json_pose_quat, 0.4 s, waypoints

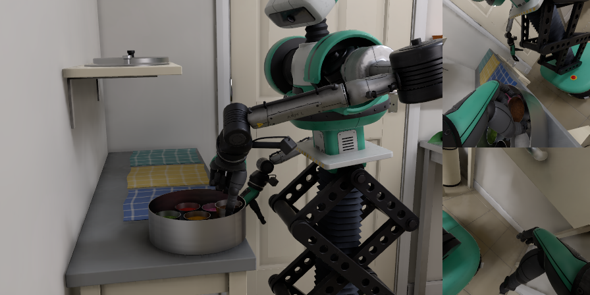R 193 -256 604, -16 -4 -99, 97 17 -17, 96, tips 15 -12 123, 21 106 124, 4 106 125, -13 107 122, -28 104 102. L 353 319 884, 17 -4 -98, 21 98 0, 33, tips 15 -13 124, 15 -78 125, 6 -45 63, -10 -43 56, -22 -41 51. Base. Camera 506 1237 1211, -14 -97 -21, -99 15 -2
{"right": {"position": [0.193, -0.256, 0.604], "rotation": [0.051, -0.641, -0.763, 0.067], "gripper": 0.096, "thumb": [0.015, -0.012, 0.123], "index": [0.021, 0.106, 0.124], "middle": [0.004, 0.106, 0.125], "ring": [-0.013, 0.107, 0.122], "little": [-0.028, 0.104, 0.102]}, "left": {"position": [0.353, 0.319, 0.884], "rotation": [0.087, 0.105, 0.991, -0.009], "gripper": 0.033, "thumb": [0.015, -0.013, 0.124], "index": [0.015, -0.078, 0.125], "middle": [0.006, -0.045, 0.063], "ring": [-0.010, -0.043, 0.056], "little": [-0.022, -0.041, 0.051]}, "base": [0.000, 0.000, 0.000]}

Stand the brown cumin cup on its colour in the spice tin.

{"right": {"rotation": [0.051, -0.642, -0.762, 0.064]}, "left": {"position": [0.352, 0.319, 0.873], "rotation": [0.086, 0.110, 0.990, -0.004], "gripper": 0.019, "thumb": [0.016, -0.024, 0.123], "index": [0.016, -0.068, 0.124], "ring": [-0.010, -0.042, 0.056]}}
